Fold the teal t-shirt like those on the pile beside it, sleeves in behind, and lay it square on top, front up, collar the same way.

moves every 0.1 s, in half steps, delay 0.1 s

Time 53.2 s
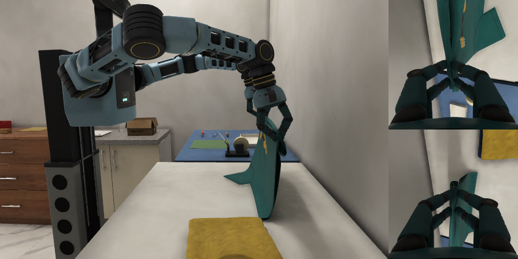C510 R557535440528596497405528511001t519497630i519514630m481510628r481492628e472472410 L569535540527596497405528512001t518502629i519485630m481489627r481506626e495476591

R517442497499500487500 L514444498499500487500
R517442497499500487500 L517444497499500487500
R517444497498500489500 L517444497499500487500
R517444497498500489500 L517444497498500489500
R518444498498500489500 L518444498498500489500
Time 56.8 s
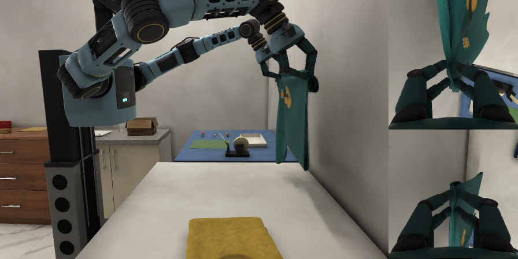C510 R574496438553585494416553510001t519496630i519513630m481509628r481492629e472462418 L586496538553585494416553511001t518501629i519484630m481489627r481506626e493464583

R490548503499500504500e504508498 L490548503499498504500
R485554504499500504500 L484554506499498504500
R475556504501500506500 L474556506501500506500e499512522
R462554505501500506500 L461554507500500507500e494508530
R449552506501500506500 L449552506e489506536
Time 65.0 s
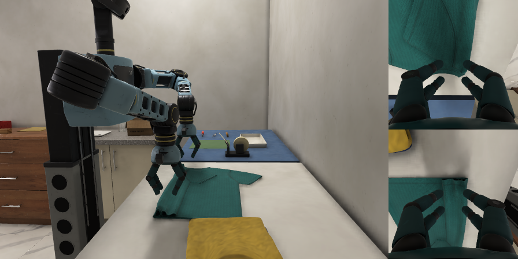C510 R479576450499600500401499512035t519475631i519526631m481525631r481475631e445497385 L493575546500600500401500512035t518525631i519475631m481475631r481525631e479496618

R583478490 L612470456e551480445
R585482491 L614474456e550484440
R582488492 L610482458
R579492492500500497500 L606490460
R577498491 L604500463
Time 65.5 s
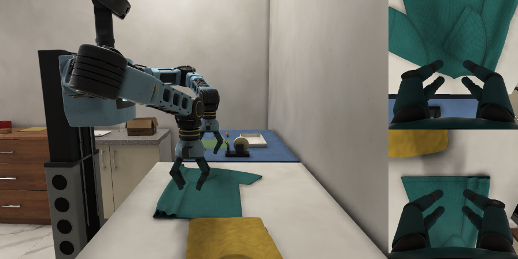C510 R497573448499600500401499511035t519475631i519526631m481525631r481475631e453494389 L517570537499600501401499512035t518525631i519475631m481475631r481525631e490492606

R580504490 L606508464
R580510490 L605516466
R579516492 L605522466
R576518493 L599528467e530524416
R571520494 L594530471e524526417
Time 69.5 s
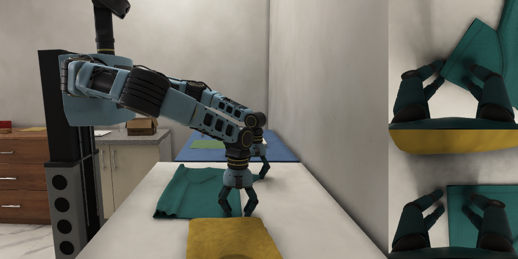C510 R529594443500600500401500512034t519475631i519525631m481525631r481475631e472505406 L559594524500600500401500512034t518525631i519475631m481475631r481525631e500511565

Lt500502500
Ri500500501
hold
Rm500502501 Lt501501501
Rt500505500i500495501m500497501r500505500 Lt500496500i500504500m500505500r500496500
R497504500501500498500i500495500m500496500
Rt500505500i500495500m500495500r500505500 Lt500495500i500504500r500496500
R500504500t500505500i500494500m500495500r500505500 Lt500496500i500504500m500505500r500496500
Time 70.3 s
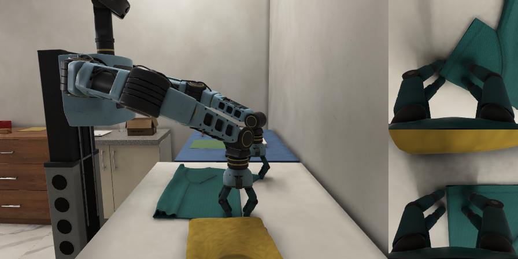C510 R529594444499600500401499511029t519478631i519523631m481523631r481478631e472505406 L559594524500600500401500512030t519523631i519477631m481478631r481523631e500511564

Rt500505500m500495500r500505500 Lt500496500i500504500r500496500
Rt500505500i500495500m500496500r500505500 Lt500496500i500504500m500504500r500496500
Rt500505500i500495500m500496500r500505500 Lt500496500i500504500m500505500r500496500
Rt500505500i500495500m500496500r500505500 Lt500496500i500504500
Rt500505500m500496500r500505500 L499502502t500496500i500504500m500505500r500496500
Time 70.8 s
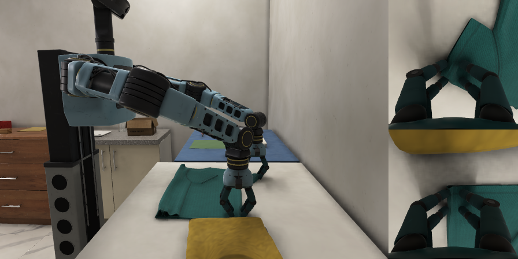C510 R529594444500600500401500511015t519486631i519517631m481517631r481485631e472505405 L559594524500600500401500512019t519517631i519482631m481483631r481518630e500511564

Rt500505500i500496500m500496500r500505500 Li500504500m500505500r500502500
Rt500505500i500496500m500496500r500505500 Lt500496500i500504500m500505500
Rt500506500i500496500m500496500r500505500 L499504502i500504500m500505500
R497502500t500506500i500496501m500501501r500505500 Lt500497501i500504501m500505500r500502501
Rt500506500i500496501r500506500 Lt500497501i500504501m500505500r500502501
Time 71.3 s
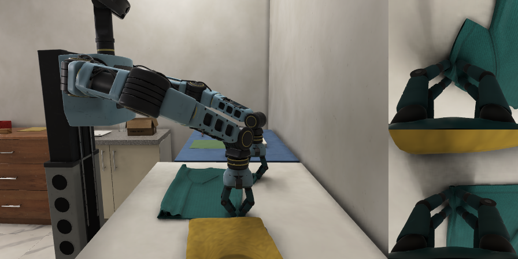C510 R529594444500600500401500511003t519492632i519512631m481512631r481490631e472505405 L559594524500600500401500512008t519512630i519488631m481490631r481518630e500511565

R497504500t500507499i500495500m500502500r500506499 Lt500496501i500505500m500505500
Rt500503498i500499499r500507499 Lt500495500i500506500m500505500
Rt500509496i500490496m500492497r500509496 L499504502t500499500i500506500m500505500
Rt500520489i500474486m500475488r500523486 Li500507499m500504500
R499504502t500529481i500462474m500463476r500534472 L499504502t500498499m500502499
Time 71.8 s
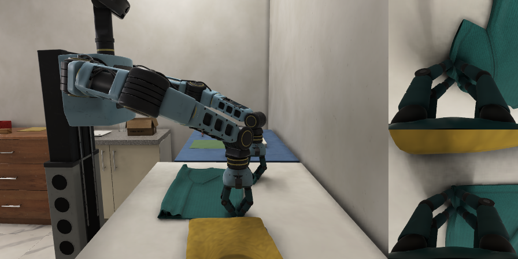C510 R529593444500600500401500511001t519494632i519511631m481513631r481496631e472505405 L559593524500600500401500512002t518509632i519492633m481497631r481519631e500511565

Rt500531478i500459469m500460471r500537467 L499504502t500487494i500519489m500515491r500484494
Lt500477487i500533477m500528479r500469484
Lt500470481i500541465m500535469r500461474
Li500541466
hold
Lr500461475
hold
hold
L499504502
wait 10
R499502502 L497498500
R497500500 L496490502
R497496500 L496476502
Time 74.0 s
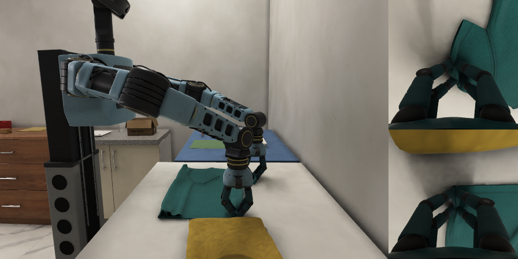C510 R529593444500600500401500511000t519495632i519511631m481512630r481497631e472505405 L559593524500600500401500512000t519509631i519493632m481501630r481517630e500511565

R497492500 L493464503
R497488500 L488456504
R497484500 L483452503
R496484502 L482450505
R496484502498500499500 L480450503500500500500
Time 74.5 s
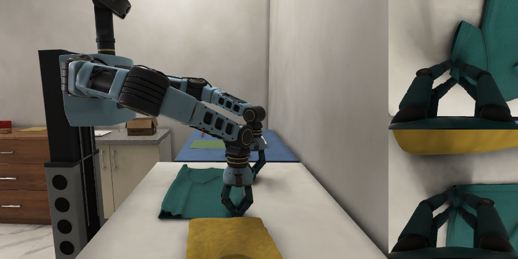C510 R529592443500600500401500512000t519495632i519511631m481512630r481497631e472504405 L558587524500600500401500512000t519509631i519493632m481501630r481517630e501507570

R493484503500500497500 L476452503501500498500
R492482501 L470452504500500497500
R489482502499500494500 L464452506501500496500
R486482502499500494500 L459452506499500494500e496464541
R483484503499500494500 L457456506499500494500
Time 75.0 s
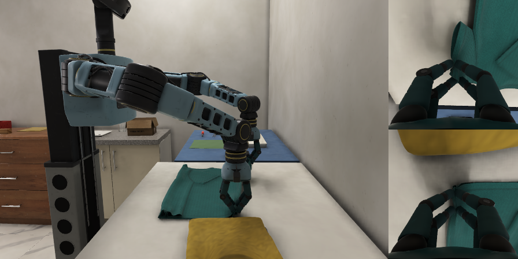C510 R528588444502600500401502512000t519495632i519511631m481512630r481497631e470502403 L553577525502600500401502512000t519509631i519493632m481501630r481517630e501501579

R482484502499500494500 L452462505498500496500
R482486502500500493500 L451468507499500494500
R480488503499500492500 L448472508500500493500
R480488503498500489500 L447476506500500490500
R479490502498500489500 L444480507498500489500
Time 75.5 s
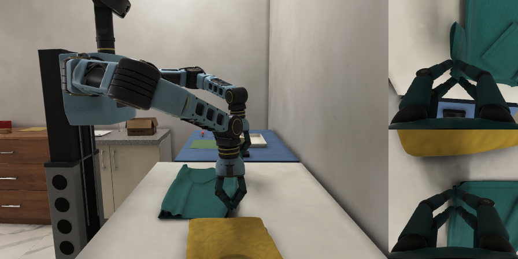C510 R525585444507600499401507512000t519495632i519511631m481512630r481497631e467500399 L544568526508600500401508512000t519509631i519493632m481500630r481517630e499494588

R479490502499500487500 L441482507498500489500
R478494504499500487500 L441486507498500489500
R476496503499500487500 L441490507498500489500e484490533
R476498503499500487500 L443496508498500489500e485490528
R476500503498500489500 L441502507498500489500e487492522
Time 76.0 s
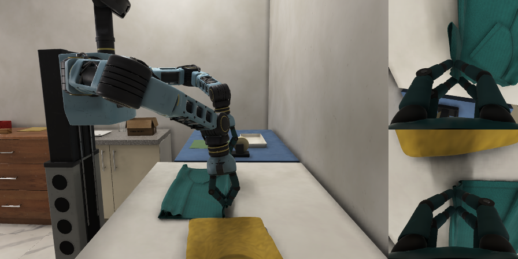C510 R521584445516599498402516511000t518495632i519511631m481512630r481497631e463499396 L532565527517599498402517512000t519509631i519493632m481500630r481517630e495492597

R478502504499500487500 L441508507498500489500
R478504504499500487500 L441514507498500489500
R479504502499500487500e487496491 L443518508498500489500
R479506502498500489500e490496493 L444520507498500489500
R480506503496500488500e490500493 L448522505500500490500
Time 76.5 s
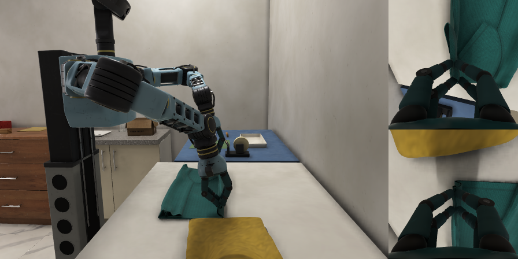C510 R517584445525597498404525511000t518495632i519511631m481512630r481496631e459500392 L520567529525597497404526511000t519509631i519493632m481500630r481516630e492491602

R480508503498500489500 L451528507500500490500
R480510503499500487500 L454532507500500490500
R482510502498500489500 L455536505498500489500
R482512502498500489500 L458540504498500489500
R483510503498500489500 L460542504498500489500
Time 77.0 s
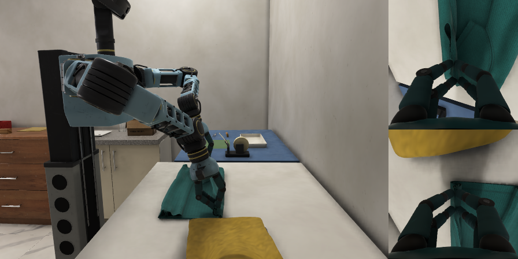C510 R513586445533594496406533511000t518495632i519511631m481512630r481496631e456501391 L510573530533594496406533511000t519509631i519493632m481500630r481516630e492495604

R485512504500500490500 L465544505500500490500
R486510502500500490500 L468544504499500492500
R489510502 L472544505500500493500
R490508500499500494500 L476540503499500494500
R492508501499500494500 L480536503499500494500e504522488
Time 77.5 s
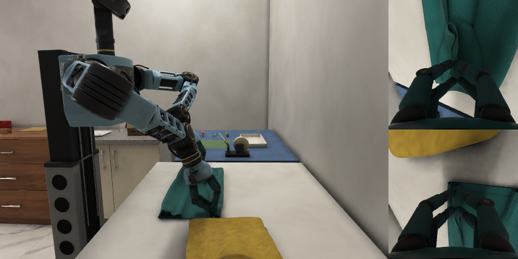C510 R511589446540592495409540511000t518495632i519511631m481512630r481496631e454503390 L503582530540592496409540511000t519509631i519493632m481500630r481516630e492502602

R493506503 L486530502
R494504501m500461472 L489522502500500497500
L492514501
L494506501
hold
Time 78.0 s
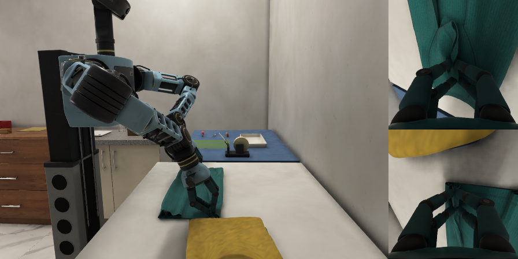C510 R510590446542591495410542510000t518495632i519511631m481512630r481496631e454504390 L501588531542591495410542510000t519509631i519493632m481500630r481516630e492506600

hold
R499500502
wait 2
R497500500 L496500502
L493500503500500503500
R494500501 L489500502501500506500
R494500501502500501500 L488500504501500506500
R494500501 L486500502501500506500
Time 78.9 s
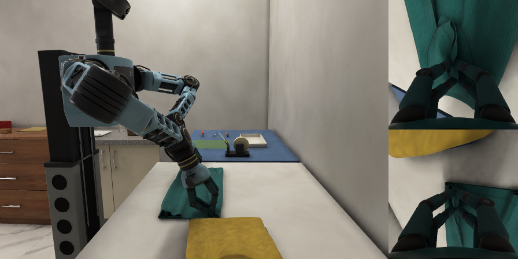C510 R509590446542591495410542510000t518495632i519511631m481512630r481496631e454504390 L500589531541591496409541511000t519509631i519493632m481500630r481516630e492506601

L488500504501500506500
R496500502 L492498501499500504500
hold
hold
L497500500
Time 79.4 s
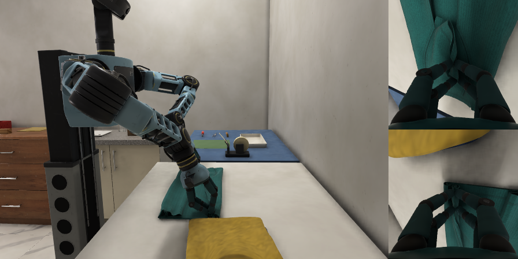C510 R509590446541591496410541511000t518495632i519511631m481512630r481496631e453504390 L498589531538593496408538511000t519509631i519493632m481500630r481516630e492506601

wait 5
L499500502
hold
hold
R497498500500502503500t500527482i500463474m500464476r500534472 L497500500t500475485i500537471m500531474r500465479
R494498501499502504500t500510492i500480488m500480489r500515488 L494500501500500503500t500489493i500519486m500512489r500479490
R489498502500500507500t500490498i500503498m500502499r500490498 L490500500501500506500t500507499i500494497m500487499r500499499
R486498502500500507500t500483499i500512500m500511501r500481500 L487500501501500508500t500514500i500484499m500477501r500507501
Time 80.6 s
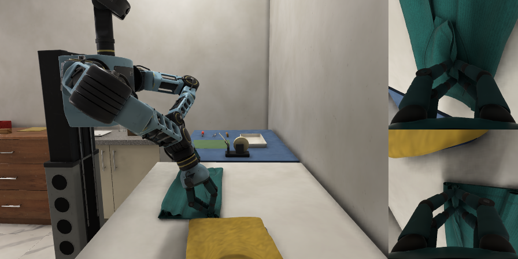C510 R508590446540592495409540511000t518494632i519511631m481512630r481496631e453504390 L498589531537593496408537511000t519509630i519493632m481500630r481516630e492506601

R483498503501500508500t500482500i500516502m500515502r500480501 L484500501501500508500t500516502i500482500m500476502r500510502
R482498502500500510500t500489501i500512502m500511502r500486502 L483500503500500510500t500510501i500487501m500484502
R480500503502500511500t500497500i500505500m500504500r500495500 L483500503500500510500t500503501i500495501m500494501r500504501
R480500503502500511500i500501500 L483498503502500511500m500500501r500501500
R480498503502500511500t500501500r500501500 L483498503502500511500t500499500i500501500m500501500
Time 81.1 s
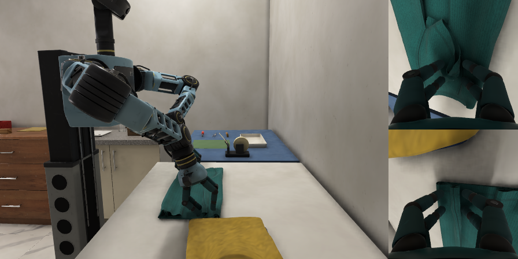C510 R505590447534594496407534511031t518476631i519523631m481523631r481476631e453504389 L495589532531595496406531511032t519524631i519476631m481476631r481523631e492505602

R479498502501500513500e503490500 L483500503502500511500
R479498502501500513500e506488502 L483500503502500511500
R480498503499500512500e506492502 L483500503502500511500
R482500502500500510500e503498502 L483500503500500510500
R483500503500500510500 L484500501500500510500
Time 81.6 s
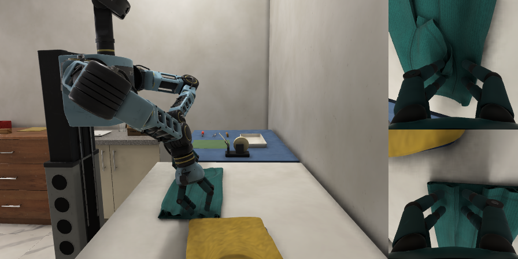C510 R501590447526597497404526512030t518477631i519524631m481523631r481477631e453502389 L491589532523597498403523512030t519523631i519477631m481477631r481523631e492505602

R486500502501500508500 L487500501500500507500
R489498502 L490500500501500506500
R493498500500500503500
hold
hold
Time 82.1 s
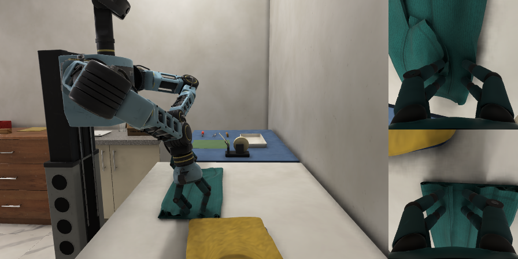C510 R498590447521598497403521512030t518477631i519524631m481523631r481477631e453502389 L489589532518598498402518511030t519523631i519477631m481477631r481523631e492505602

hold
R499498502499500502500 L493500503500500503500
R499496502500500503500 L488500504501500506500
R499492502500500503500 L479498505500500510500
R497488500501500506500 L475498504501500513500
R499482502501500506500 L473496503501500516500e500494503
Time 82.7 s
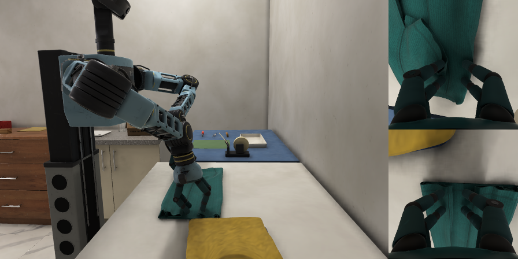C510 R498590447519598497403519512030t518477631i519524631m481523631r481477631e454502389 L487589533515599499402515512030t519523631i519477631m481477631r481523631e491505602

R499478502500498507500 L473496503500500517500e500490503
R502472501501498508500 L480494501501500516500
R500470500501498508500 L487492501501502516500
R502466501500496510500 L494482498502504511500
R503460502500494510500 L496474495501506508500
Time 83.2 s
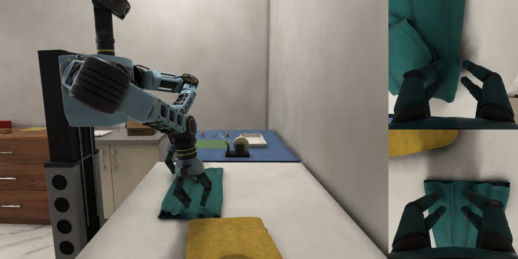C510 R498585447514599498402514511030t518477631i519523631m481523631r481477631e453500389 L482589533504600499401504512030t519523631i519477631m481477631r481523631e492503603

R507454505500490510500 L497464493499506504500
R508452506502488511500 L499456492500510503500
R510452507500484510500 L502446490500514500500
R510454510500482510500 L505440486500518500500
R510456510500482510500 L509438484500520500500
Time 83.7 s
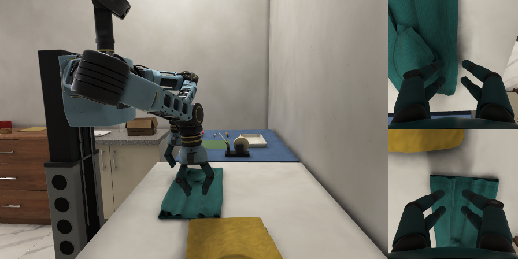C510 R500576448506600500400506504030t518477631i519523631m481523631r481477631e454496389 L482581531500600500402500518030t519523631i519477631m481477631r481523631e492499603

R510460510499482509500 L510438483500520500500
R509466509500486507500 L510446485500516500500e504468491
R506474509499488504500e513484509 L508458489500512500500e505470489
R504484505 L505474493500508500500e502484497
Le501492498
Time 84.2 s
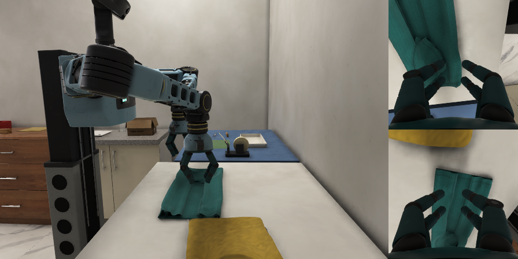C510 R502568450500600500400500492030t518477631i519523631m481523631r481477631e457493391 L485569528500600500405500530030t519523631i519477631m481477631r481523631e493493601

hold
R497498500
hold
hold
B500496504
B499485515
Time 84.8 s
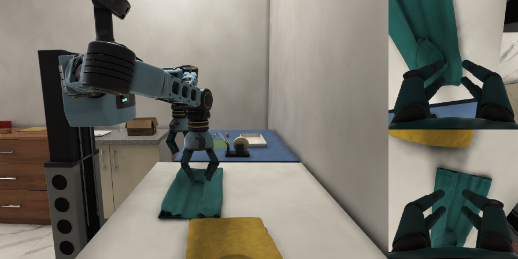C510 R502567450500600500400500491030t518477631i519523631m481523631r481477631e458492391 L485567528500600500405500532030t519523631i519477631m481477631r481523631e493492601

B498469529
R497500493502500501500 B498457541
B499452545
B499455543
B499465534
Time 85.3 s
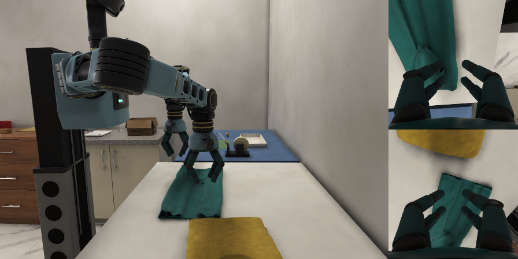C510 R506567444500600500402500480030t518477631i519523631m481523631r481477631e468492381 L480567519500600500402500522030t519523631i519477631m481477631r481523631e480492593

B499480520
hold
hold
hold
hold
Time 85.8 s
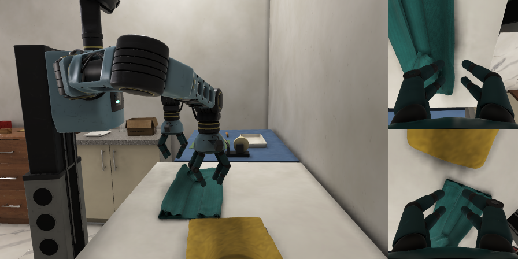C510 R509567441499600500404499473030t518477631i519523631m481523631r481477631e476492376 L478567515500600499401500515030t519523631i519477631m481477631r481523631e473492588

hold
hold
hold
hold
R499498502500496500500t500494500i500506500m500506500r500494500 L498500496500506500500t500506500i500494500m500494500r500506500
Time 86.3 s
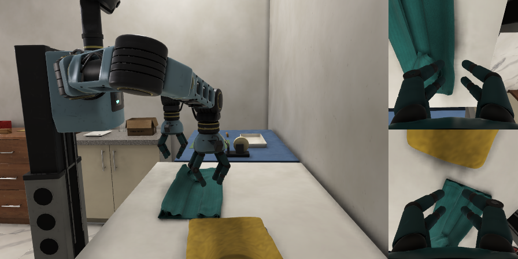C510 R509567441499600500404500473030t518477631i519523631m481523631r481477631e475492376 L478567514500600500401500515030t519523631i519477631m481477631r481523631e473492588

R500500500501490498500t500492500i500507500m500508500r500492500 L498500486500512500500t500508500i500493500m500493500r500507500
R500500500501482498500t500494500 L498498472500522500500t500506500
R500502500501476498500 L498498464500528500500
R500502500503470500500 L499498456501536498500i500498500m500498500r500502500
R500504500503468500500 L499500453503540500500
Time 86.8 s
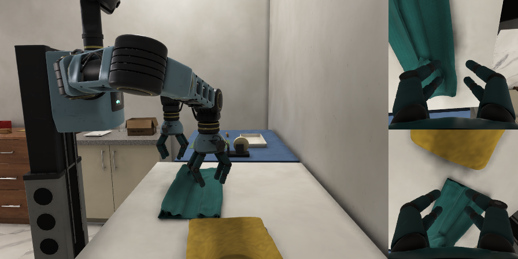C510 R509567441500600500406500465044t518470631i519530631m481530631r481470631e475492375 L478567511499600500403500525043t519530631i519471631m481470631r481530631e476492584

R500504500504466498500 L498500447503542500500
R500506500504464498500 L498500444500542500500
R500506503504464498500 L498498444500542500500
R500506503502464497500 L499498446500544500500
R500506503502464497500 L499498446500544500500e523498440
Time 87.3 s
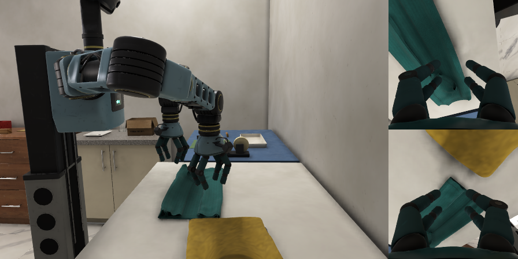C510 R510569441500600503418502443044t518470631i519530631m481531631r481469631e474493375 L478567500500600501415499553044t519530631i519470631m481470631r481530631e483492572

R500506503502464497500e502500501 L499500443500544500500e521496439
R500506503503464500500 L499500443500542500500
R500506503503466500500 L499498443500542500500
R500508503504466498500 L499500443502542501500
R500508503502468497500 L500502441503540500500
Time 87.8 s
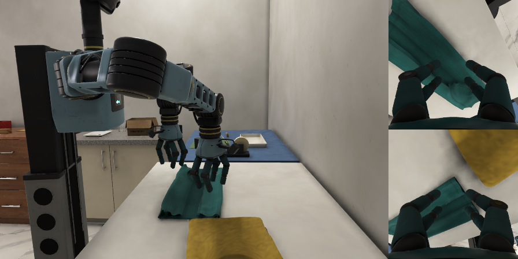C510 R510570442501600505436504423044t518470631i519530631m481531631r481469631e474493375 L478567487500600502436498577044t519530631i519470631m481470631r481530631e488492559

R500508503502472497500 L501504437503538500500
R499510504502474497500 L501508432502538501500
R499512504504474498500 L501512430502536501500
R499512504504474498500 L501516430502536501500
R499512504504474498500 L502520431502536501500
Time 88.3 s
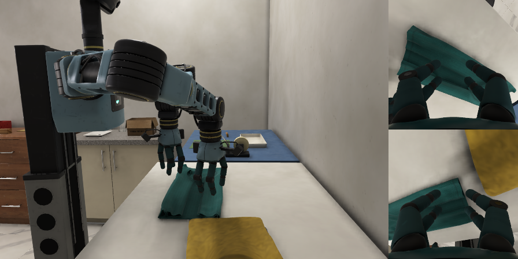C510 R511573442501600507454507411044t518470631i519530631m481531631r481469631e474494375 L479569473500600505461495592044t519530631i519470631m481470631r481530631e490494544

R499514504503474495500 L501522432502538501500
R498516506503474495500 L499526436502538501500
R498518506503474495500 L498526440503536500500e485514428
R498518506502474497500 L499528446503536500500
R499520504502476497500 L499528453502534501500
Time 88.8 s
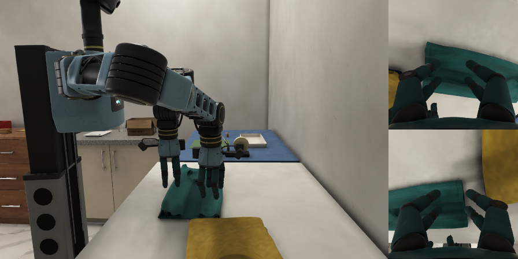C510 R511576443502599510472511404044t518470631i519530631m481531631r481469631e474496375 L479574459500600508488492599044t519530631i519470631m481470631r481530631e488499528

R499524504501480498500 L496532460500528500500
R498528503501486498500 L496536468500520500500
R498530503501490498500e509506511 L494538474498514499500e485532472
R498530503501494498500 L495536479497512500500e487540481
R499526504 L496530485497510500500e488544489
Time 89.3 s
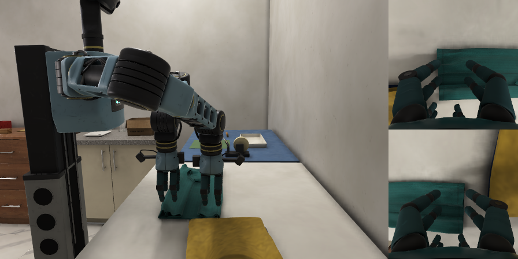C510 R511582443501599512486512402044t518470631i519530631m481531631r481469631e475498376 L479581450501600509507491599044t519530631i519470631m481470631r481530631e484503518

R498522503500496500500 L497524490e490536493
L498514496500504500500e492526497
Le495514497
R499500502
hold
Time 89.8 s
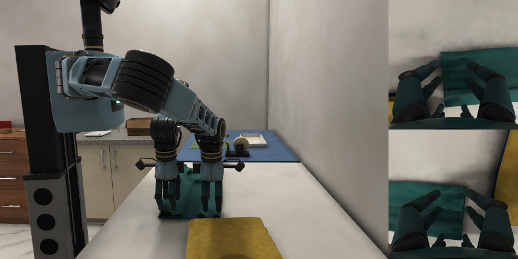C510 R511586444501599512489512401044t518470631i519530631m481531631r481469631e476499377 L479586448501600509512491599044t519530631i519470631m481470631r481530631e482510516

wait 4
R498500503 L498500503
hold
hold
hold
R497504500 L499506502
R497512500 L499512502
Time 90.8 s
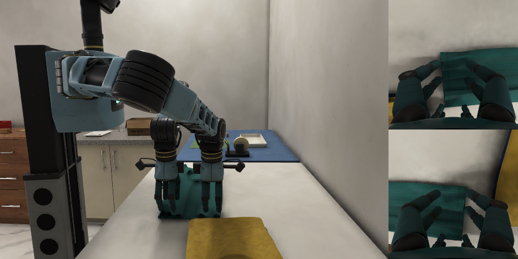C510 R511586444501599512489512401044t518470631i519530631m481531631r481469631e477499377 L479586448501600509512491599044t519530631i519470631m481470631r481530631e482510517

R496518499 L497518500
R497520500 L496520502e494518498
R496520502 L494520501e493524500
R496518502500502497500 L496520502e493526500
R496512502 Le494520501
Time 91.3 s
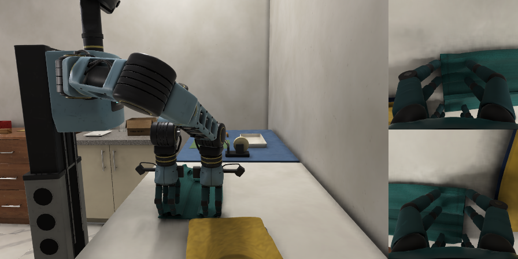C510 R511590444501599512489512401044t518470631i519530631m481531631r481469631e477500378 L479590448501600509512491599044t519530631i519470631m481470631r481530631e481513516

L499506502
R497500500500500500500
hold
hold
hold
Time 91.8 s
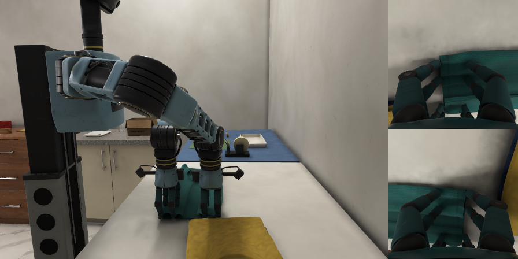C510 R510591444502599512488512401044t518470631i519530631m481531631r481469631e477501378 L479591448501600509512491599044t519530631i519470631m481470631r481530631e480515516

R499500502 L497500500
R499502502 L496502502
R499504502 L498504503
R499504502 L498506503
R499504502 L499506502
R498504503 L499506502
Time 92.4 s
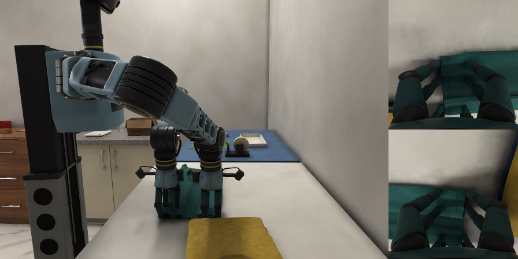C510 R511592444502599512488512401044t518470631i519530631m481531631r481469631e477501378 L479592448501600509512491599044t519530631i519470631m481470631r481530631e480516516

R498506503 L499504502
L499504502
R498506503 L499506502
L499506502
Rt500499500
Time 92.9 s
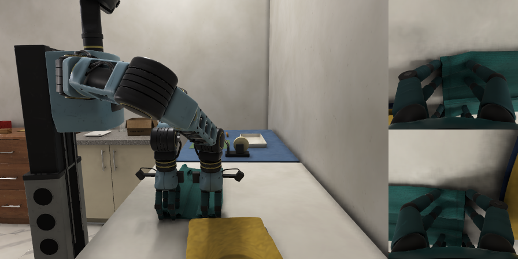C510 R511593444502599512488512401044t518470631i519530631m481531631r481469631e478502378 L479593448501600508512491599044t519530631i519470631m481470631r481530631e480516516

Rm500500501
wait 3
Rt500505500i500495500m500495500r500505500 Lt500495500i500504500m500505500r500495500
hold
Rt500505500r500505500 Lt500495500i500505500r500495500
Rt500505500i500495500m500496500r500505500 Lt500495500m500505500r500495500
